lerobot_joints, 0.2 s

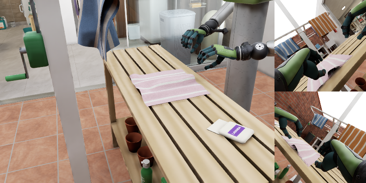R joints -62 -2 -3 123 -26 23 20, 233 -150 816, 69 13 -71, 70 11 71, 31, tips 15 24 124, 21 70 125, 4 70 126, -12 70 122, -27 72 109. L joints -23 30 -35 115 -43 5 51, 319 13 803, 49 -51 -71, -49 51 -71, 31, tips 15 -24 125, 21 -70 125, 4 -70 125, -12 -70 122, -27 -72 109. Camera 1156 713 1217, -50 -74 -45, -81 58 -5
{"right_j1.pos": -62.1, "right_j2.pos": -2.1, "right_j3.pos": -3.0, "right_j4.pos": 122.7, "right_j5.pos": -26.5, "right_j6.pos": 22.7, "right_j7.pos": 20.2, "right_grip.pos": 32, "right_thumb_x.pos": 15.0, "right_thumb_y.pos": 24.1, "right_thumb_z.pos": 124.3, "right_index_x.pos": 21.0, "right_index_y.pos": 69.9, "right_index_z.pos": 125.3, "right_middle_x.pos": 4.0, "right_middle_y.pos": 69.8, "right_middle_z.pos": 125.7, "right_ring_x.pos": -12.4, "right_ring_y.pos": 70.2, "right_ring_z.pos": 121.7, "right_little_x.pos": -27.2, "right_little_y.pos": 72.3, "right_little_z.pos": 109.5, "left_j1.pos": -23.1, "left_j2.pos": 29.7, "left_j3.pos": -34.9, "left_j4.pos": 115.0, "left_j5.pos": -42.8, "left_j6.pos": 4.7, "left_j7.pos": 51.2, "left_grip.pos": 32, "left_thumb_x.pos": 15.3, "left_thumb_y.pos": -24.2, "left_thumb_z.pos": 124.6, "left_index_x.pos": 21.0, "left_index_y.pos": -69.9, "left_index_z.pos": 125.4, "left_middle_x.pos": 4.1, "left_middle_y.pos": -69.9, "left_middle_z.pos": 125.2, "left_ring_x.pos": -12.5, "left_ring_y.pos": -70.1, "left_ring_z.pos": 121.6, "left_little_x.pos": -27.2, "left_little_y.pos": -72.2, "left_little_z.pos": 109.4}

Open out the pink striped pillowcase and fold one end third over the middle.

{"right_j1.pos": -62.1, "right_j2.pos": -2.1, "right_j3.pos": -3.0, "right_j4.pos": 122.7, "right_j5.pos": -26.5, "right_j6.pos": 22.7, "right_j7.pos": 20.3, "right_grip.pos": 32, "right_thumb_x.pos": 15.0, "right_thumb_y.pos": 23.9, "right_thumb_z.pos": 124.3, "right_index_x.pos": 20.9, "right_index_y.pos": 70.4, "right_index_z.pos": 125.4, "right_middle_x.pos": 4.1, "right_middle_y.pos": 69.8, "right_middle_z.pos": 125.7, "right_ring_x.pos": -12.5, "right_ring_y.pos": 70.2, "right_ring_z.pos": 121.8, "right_little_x.pos": -27.2, "right_little_y.pos": 72.3, "right_little_z.pos": 109.5, "left_j1.pos": -28.1, "left_j2.pos": 18.2, "left_j3.pos": -26.4, "left_j4.pos": 108.6, "left_j5.pos": -44.2, "left_j6.pos": 16.5, "left_j7.pos": 44.4, "left_grip.pos": 32, "left_thumb_x.pos": 15.2, "left_thumb_y.pos": -24.6, "left_thumb_z.pos": 124.3, "left_index_x.pos": 20.9, "left_index_y.pos": -69.9, "left_index_z.pos": 125.9, "left_middle_x.pos": 4.1, "left_middle_y.pos": -70.4, "left_middle_z.pos": 125.2, "left_ring_x.pos": -12.5, "left_ring_y.pos": -70.1, "left_ring_z.pos": 121.7, "left_little_x.pos": -27.2, "left_little_y.pos": -72.1, "left_little_z.pos": 109.5}
